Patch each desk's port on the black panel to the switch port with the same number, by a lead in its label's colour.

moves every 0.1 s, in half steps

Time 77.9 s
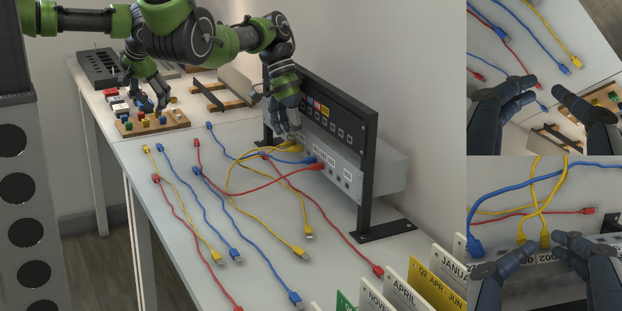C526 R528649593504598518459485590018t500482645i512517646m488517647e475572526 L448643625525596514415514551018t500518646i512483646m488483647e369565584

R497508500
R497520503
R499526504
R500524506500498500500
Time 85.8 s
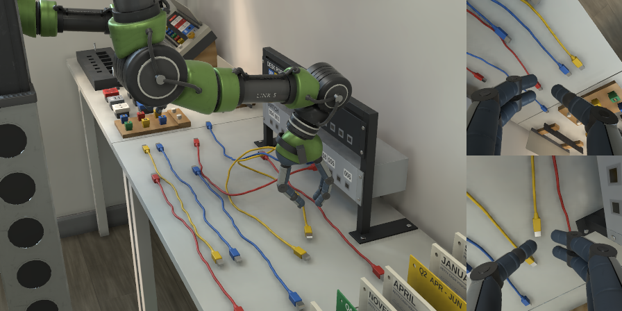C526 R534659530518598499598482505018t500482646i512517647m488517647e464579499 L448643624525596514415514551018t500518646i512483646m488483647e369565584

hold
hold
R497520506496502501500t500499500i500501500m500501500
R496542510493504504500
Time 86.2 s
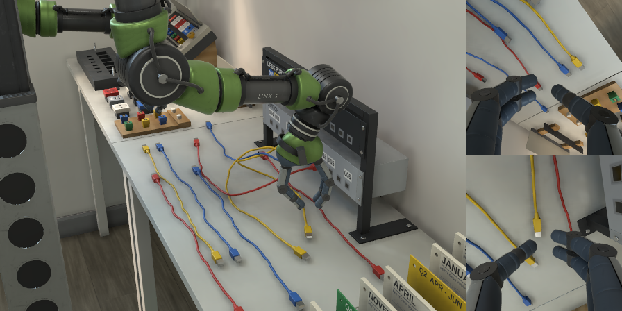C526 R534661530517598497598483504019t500482646i512517647m488518647e465579499 L448643624525596514415514551018t500518646i512483646m488483647e369565584

R497558514489506506500
R499560516490506504500
R497554511492504503500
R497544506
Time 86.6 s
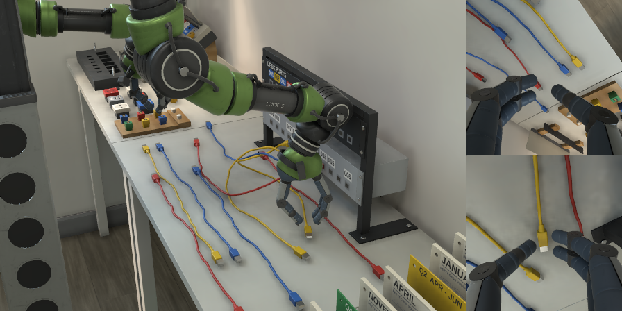C526 R534671533514598490599486502020t500481646i512518647m488518647e472578503 L448643624524596514415514551018t500518646i512483646m488483647e369565584

R497532503499500501500
R497522500
R499512499
hold
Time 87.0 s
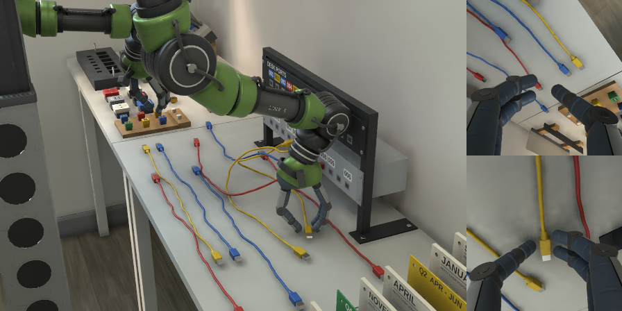C526 R533675533514599490599486502020t500481646i512518647m488518647e475577505 L448643624525596514415514551018t500518646i512483646m488483647e369565584

R494502497500500503500
R490500496500502506500
R486500495500502506500
R486500495500502506500
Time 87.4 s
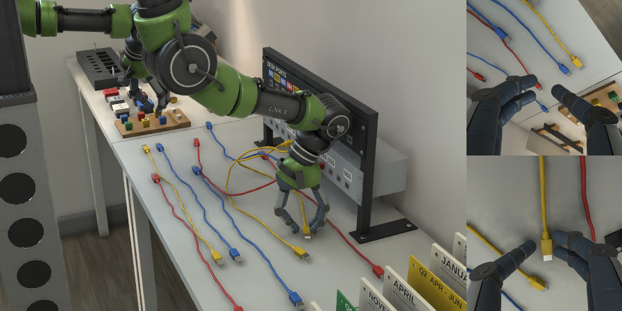C526 R532676532511599490599489501020t500481646i512518647m488518647e476577505 L448643624525596514415514551018t500518646i512483646m488483647e369565584

R484500493500500506500
R484500493500500508500
R484500493500500508500
R487500493500500508500
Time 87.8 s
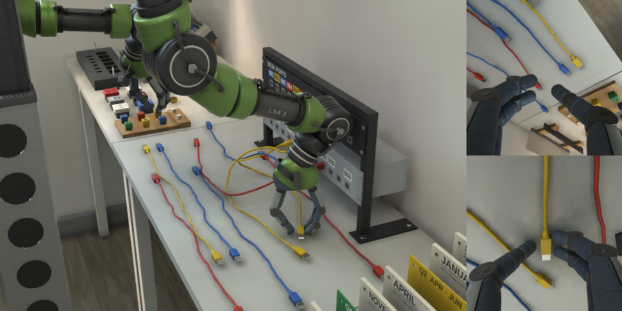C526 R529676531506599490600494501020t500481646i512518647m488518647e476577505 L448643624525596514415514551018t500518646i512483646m488483647e369565584

R487500493
R487502493500502506500
R490502496500502506500
R494502497500502506500
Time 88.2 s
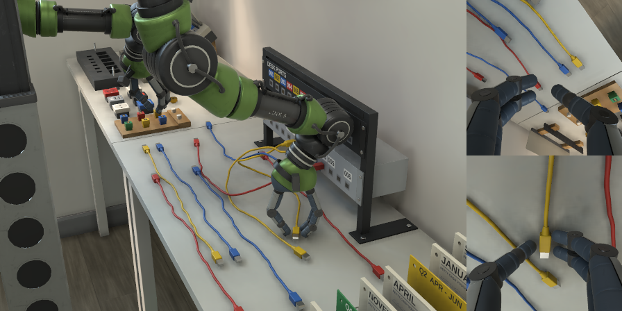C526 R527676530502599490600498500020t500481645i512518647m488518647e476577504 L448643624525596514415514551018t500518646i512483646m488483647e369565584

hold
R499502499500500503500
hold
hold
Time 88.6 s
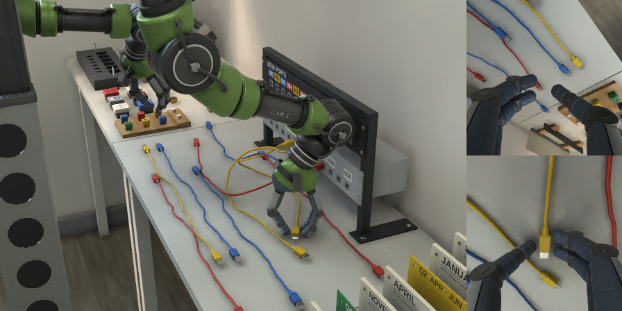C526 R527676530501600490600499500020t500481645i512518646m488518647e477576505 L448643624525596514415514551018t500518646i512483646m488483647e369565584

hold
R497498500500504500500
R497496503500508500500
R497496506500514500500
R500498508500518500500
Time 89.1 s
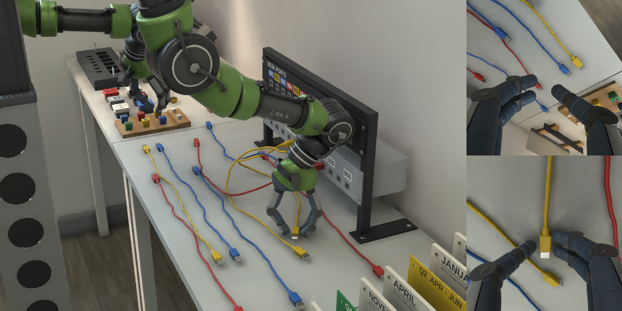C526 R527676531500600490600499495020t500481645i512518647m488518647e477576505 L448643624525596514415514551018t500518646i512483646m488483647e369565584

R500500508500518500500
R499504507500516500500
hold
hold
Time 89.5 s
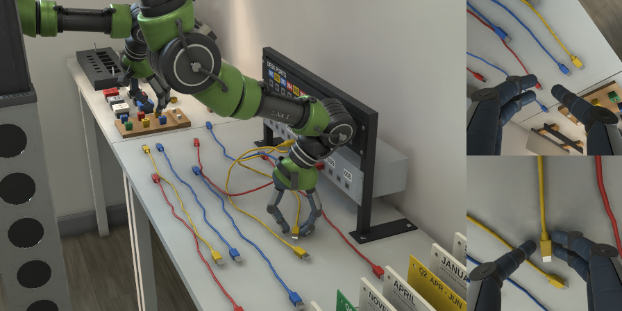C526 R527676532499599490599499486020t500481645i512518646m488518647e478576505 L448643624525596514415514551018t500518646i512483646m488483647e369565584

hold
Rt500504500i500497500m500495500
R497502497t500505500i500496500m500494500
Rt500505500
